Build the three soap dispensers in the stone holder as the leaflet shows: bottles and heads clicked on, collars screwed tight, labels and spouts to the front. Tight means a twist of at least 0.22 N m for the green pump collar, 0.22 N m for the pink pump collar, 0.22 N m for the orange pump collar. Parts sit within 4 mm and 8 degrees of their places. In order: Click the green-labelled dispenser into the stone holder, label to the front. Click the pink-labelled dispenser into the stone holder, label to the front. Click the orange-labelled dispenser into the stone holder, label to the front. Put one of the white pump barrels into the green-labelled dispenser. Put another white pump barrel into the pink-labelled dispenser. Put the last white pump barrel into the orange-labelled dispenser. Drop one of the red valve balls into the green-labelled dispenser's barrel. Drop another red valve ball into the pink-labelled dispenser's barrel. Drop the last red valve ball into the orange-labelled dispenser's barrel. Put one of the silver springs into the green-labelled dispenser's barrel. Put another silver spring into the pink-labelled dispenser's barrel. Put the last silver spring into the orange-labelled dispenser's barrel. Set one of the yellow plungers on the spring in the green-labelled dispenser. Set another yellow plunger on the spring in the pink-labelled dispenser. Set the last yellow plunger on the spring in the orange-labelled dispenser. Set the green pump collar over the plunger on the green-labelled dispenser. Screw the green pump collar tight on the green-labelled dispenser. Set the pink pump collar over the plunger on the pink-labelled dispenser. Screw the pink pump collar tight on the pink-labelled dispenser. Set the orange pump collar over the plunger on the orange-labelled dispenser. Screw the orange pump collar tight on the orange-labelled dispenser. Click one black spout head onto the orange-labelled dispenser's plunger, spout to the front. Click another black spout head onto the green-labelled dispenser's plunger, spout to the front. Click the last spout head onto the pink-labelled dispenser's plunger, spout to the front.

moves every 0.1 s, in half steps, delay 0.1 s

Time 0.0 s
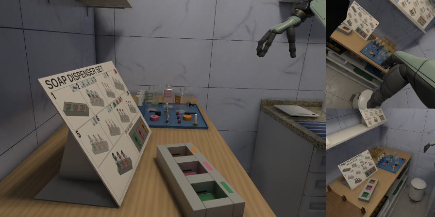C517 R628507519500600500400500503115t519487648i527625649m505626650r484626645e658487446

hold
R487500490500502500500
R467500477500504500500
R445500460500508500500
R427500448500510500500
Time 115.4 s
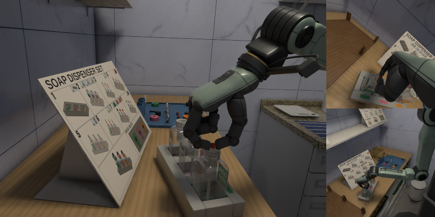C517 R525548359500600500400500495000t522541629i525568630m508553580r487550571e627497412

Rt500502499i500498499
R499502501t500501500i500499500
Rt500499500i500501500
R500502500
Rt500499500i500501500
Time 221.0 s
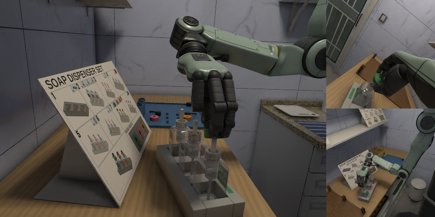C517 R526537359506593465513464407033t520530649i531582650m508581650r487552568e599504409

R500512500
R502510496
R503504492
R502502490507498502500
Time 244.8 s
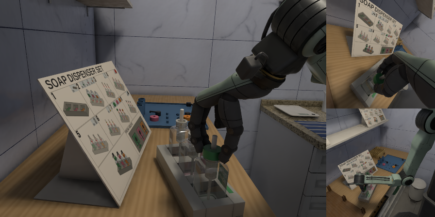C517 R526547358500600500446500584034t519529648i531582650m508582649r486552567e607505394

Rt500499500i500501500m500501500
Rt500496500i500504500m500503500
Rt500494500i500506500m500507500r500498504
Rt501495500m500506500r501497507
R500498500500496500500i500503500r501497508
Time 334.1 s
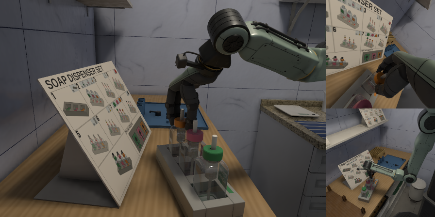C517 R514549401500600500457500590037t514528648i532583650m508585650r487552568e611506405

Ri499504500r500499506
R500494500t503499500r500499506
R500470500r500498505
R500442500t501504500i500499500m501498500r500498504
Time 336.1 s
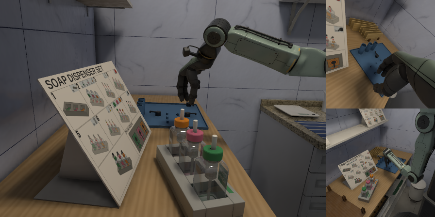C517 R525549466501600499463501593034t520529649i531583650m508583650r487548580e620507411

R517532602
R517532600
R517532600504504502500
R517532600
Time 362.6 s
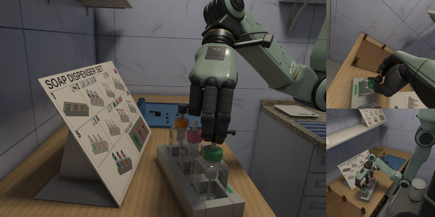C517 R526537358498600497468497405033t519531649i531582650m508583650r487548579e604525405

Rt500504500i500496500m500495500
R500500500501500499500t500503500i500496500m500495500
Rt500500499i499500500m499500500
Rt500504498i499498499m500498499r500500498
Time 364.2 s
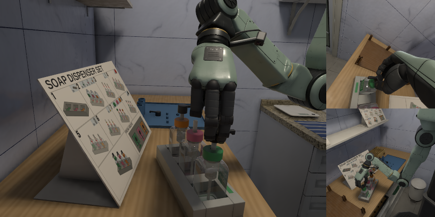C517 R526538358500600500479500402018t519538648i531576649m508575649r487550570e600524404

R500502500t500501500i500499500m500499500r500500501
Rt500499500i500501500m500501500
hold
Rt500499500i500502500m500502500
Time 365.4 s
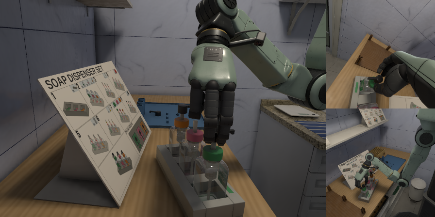C517 R526537358500600500478500402035t519529649i531584650m508583649r487549578e600524404

R498444504500520500500
R498436510500530500500
R497440523500536500500t501502500
R495450538500538500500t501506499i499498500m500498500r500500497
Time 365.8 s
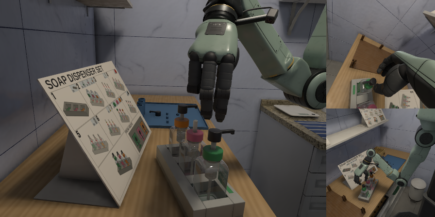C517 R526525359500600500461500408035t519529649i531584650m508584649r487548580e597523404

R490470553501538499500t501500500i500499500m500499500r500500501
R488488563501536499500t500498500r500500501
R488504566500536500500
R488514566500538500500
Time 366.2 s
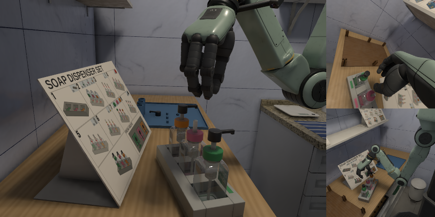C517 R524519371500600500437500423033t520530648i531583650m508582649r487548580e597523406

R490518565503538500500
R488518563503536500500
R488520563501536501500
R488520566501538501500
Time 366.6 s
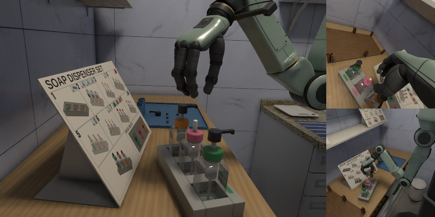C517 R521523386500600499417500444034t520529648i531583650m508583649r487548580e604525409

R488518566501538499500
R490518565501536499500
R488520563501536501500
R488520563501538501500
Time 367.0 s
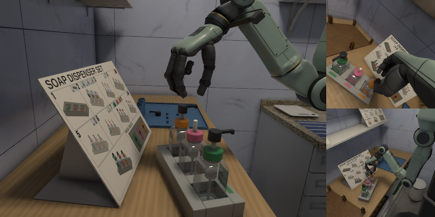C517 R519527400501600499405500469034t520529648i531583650m508583649r487548580e609526410

R488518566503538500500
R488518566503538500500
R487520565503538500500
R487520565501536499500
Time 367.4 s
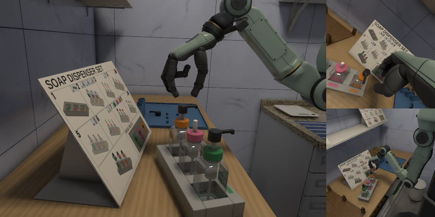C517 R516531415500600499400500498034t520529648i531583650m508583649r487548580e613526411

R488518563500536500500
R488518563501538501500
R488520563503538500500
R487518565503538500500
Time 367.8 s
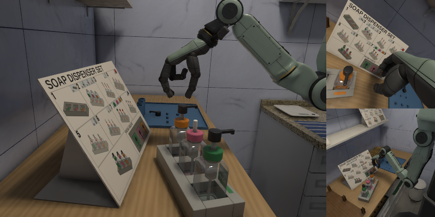C517 R513535429500600499403500526034t520529648i531583650m508583649r487548580e613526412

R487518565503536500500
R487518565503536500500
R488518566500538500500
R488518566500538500500
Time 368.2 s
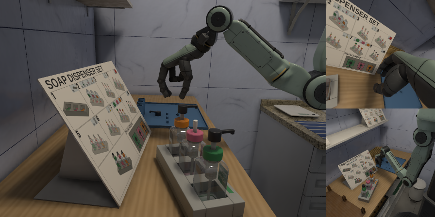C517 R511539443500600499415501552034t520529648i531583650m508583649r487548580e610526413

R487518565503538500500
R488520563503536500500
R488518563503536500500
R487518565501538499500
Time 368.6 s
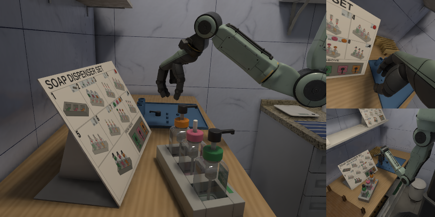C517 R508543458500600499433501574034t520529648i531583650m508583649r487548580e605525415

R487518565501538499500
R488518563501538501500
R488518563501536501500
R488518566501536499500
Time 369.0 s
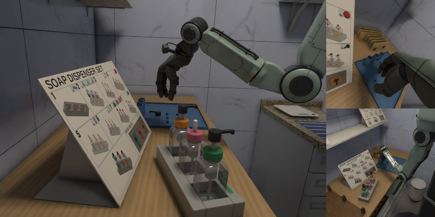C517 R506547472500600499457501590034t520529648i531583650m508583649r487548580e598523419

R488518566501538499500
R488518563503538500500
R488518563501536501500
R488516563500536500500
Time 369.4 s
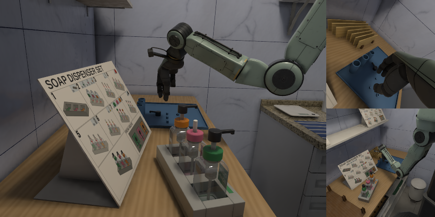C517 R503551487500600500484500599034t520529648i531583650m508583649r487548580e589520424

R487516565501538499500
R487518565503538500500
R488524561501536501500
R491530558500536500500
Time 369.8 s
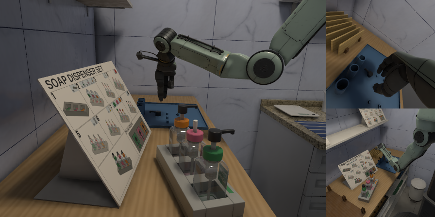C517 R500555501500600500513500599034t520529648i531583650m508583649r487548580e578514432

R493540545500536500500
R495550530503534500500
R497550514503526500500
R498540504500516500500
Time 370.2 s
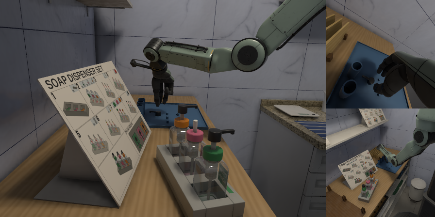C517 R499565510500600500538500593034t520529648i531583650m508583649r487548580e568505439

R500524500500508500500
hold
hold
R494512503
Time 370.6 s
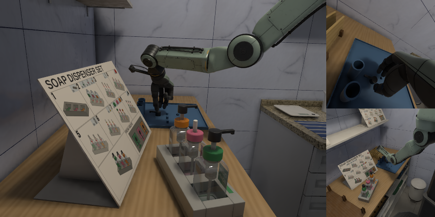C517 R499570510500600500543500590034t520529648i531583650m508583649r487548580e565503440

R490528504t500501500i500499500m500499500
R490530504t500504500i500496500m500495500
R496526501t500508500i500492500m500492500
R499514499t500506500i500496500m500496500
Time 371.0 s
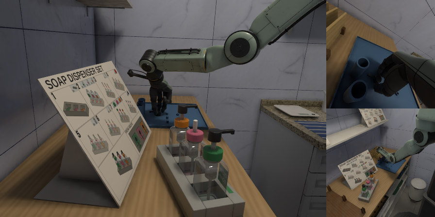C517 R497575510500600500543500590029t520532648i531580650m508579650r487548580e562500442

Ri500496500m500495500
R500500500t500503500i500496500
Rt500503500
Rt500502499i499500499m500500499r500500499
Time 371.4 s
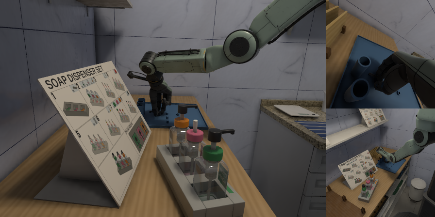C517 R497576510500600500543500590019t520536649i531575650m508574650r487548580e562500442

Rt500506498i499500499m499499499r500500496
hold
Ri500497500m500497500r500500496
Rm500497499r500500497
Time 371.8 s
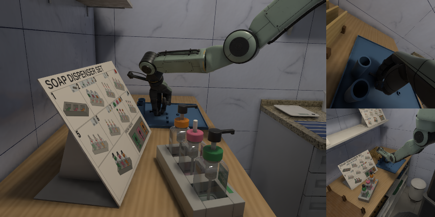C517 R497576510500600500543500590018t520538648i530576649m508575649r487548576e562500442

R500492500r500500497e501494499
R500478500m500497499r500501497e501480499
R500464500r500501497e500466500
R500452500e501460499
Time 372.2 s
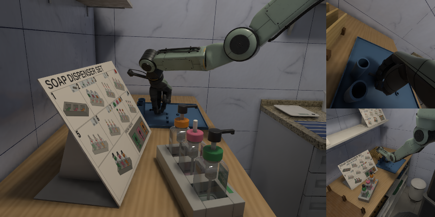C517 R497573510500600500543500590018t520538648i531575650m508574650r487549572e562498442

R500446500r500501498e503462497
R500452500e501462499
R500462500e500460500
R500462500e500460500
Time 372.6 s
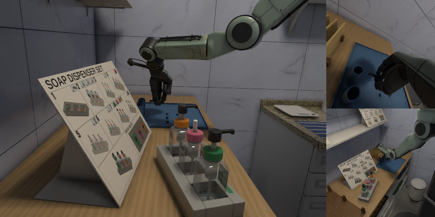C517 R497562510500600500543500590018t520537648i531575650m508574650r487550570e562490442

R500462500e500460500
R500460500e500460500
R500460500e500460500
R500462500e500460500
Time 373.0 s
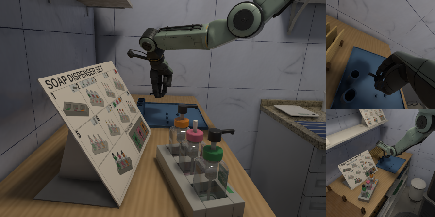C517 R497553510500600500543500590018t520537648i531575650m508574650r487550570e562481442

R500464500e500460500
R500470500e499458501
R500482500e496466501
hold
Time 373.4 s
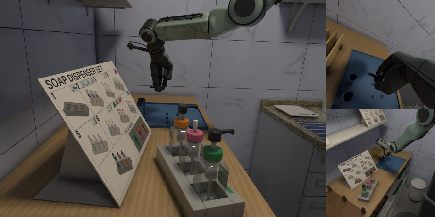C517 R497546510500600500543500590018t520537648i531575650m508574650r487550570e562472442

hold
hold
R500500500
hold
R500486497500498500500
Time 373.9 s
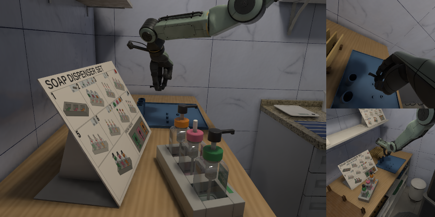C517 R497546510500600500543500590018t520537648i531575650m508574650r487550570e562470442

R500466492500494500500
R503462480500482500500
R507472466500470500500
R508484456500464500500
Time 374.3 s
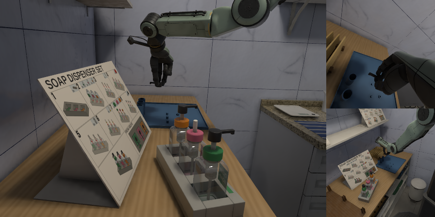C517 R497541508500600500537500593018t520537648i531575650m508574650r487550570e566474439

R507490452500462500500
R506494451500462500500
R506496453500462500500
R507496452499462501500
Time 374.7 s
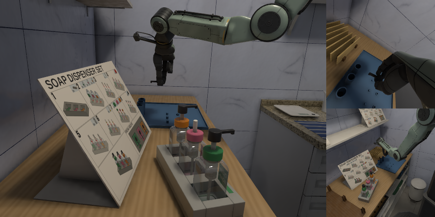C517 R499538498500600500510500600018t520537648i531575650m508574650r487550570e578484431

R507496452499462501500
R507496452500462500500
R507494452500462500500
R507494452500462500500
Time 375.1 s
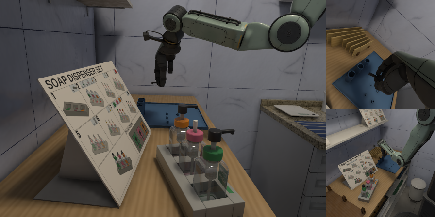C517 R500537488500600500480500598018t520537648i531575650m508574650r487550570e589490425

R506496453499462501500
R506496453497462500500
R508496454499464499500
R508494454500464500500
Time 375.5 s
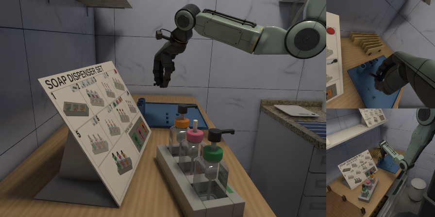C517 R502536477500600500453500588018t520537648i531575650m508574650r487550570e598493420

R507494452499462501500
R506494453499462501500
R507496455499462501500
R507496455497462500500
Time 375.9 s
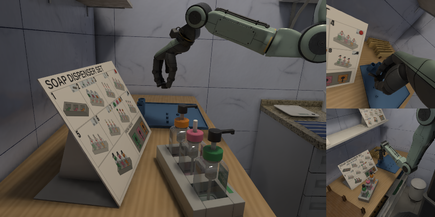C517 R503535467500600501430500571018t520537648i531575650m508574650r487550570e605495417

R507496452499462499500
R507494452500462500500
R507494452499462501500
R507494455497464500500
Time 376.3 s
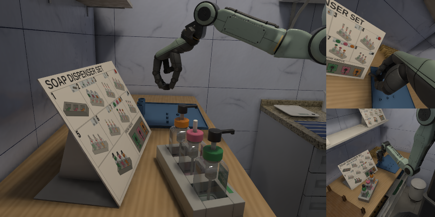C517 R505534457500600501412500548018t520537648i531575650m508574650r487550570e611496414

R507496455497464500500
R506496453500462500500
R506494453500462500500
R507494452497462500500
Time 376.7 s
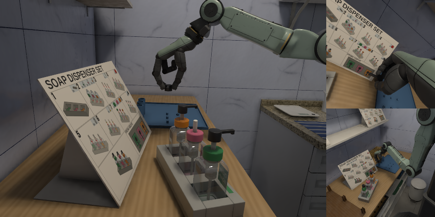C517 R506532446500600501402500521018t520537648i531575650m508574650r487550570e614497413

R507496452497462500500
R508496454499462499500
R508496454499462499500
R506494453497462500500
